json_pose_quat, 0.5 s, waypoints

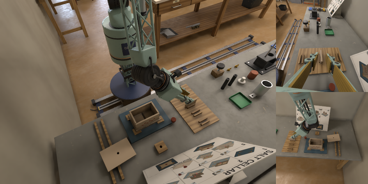R 804 59 918, 13 65 -75, 98 -19 0, 36. Camera 1120 -336 1575, -57 21 -79, 43 90 -7
{"arm": {"position": [0.804, 0.059, 0.918], "rotation": [0.227, -0.721, -0.594, -0.274], "gripper": 0.036}}

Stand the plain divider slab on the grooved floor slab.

{"arm": {"position": [0.810, 0.101, 0.902], "rotation": [0.246, -0.664, -0.660, -0.249]}}
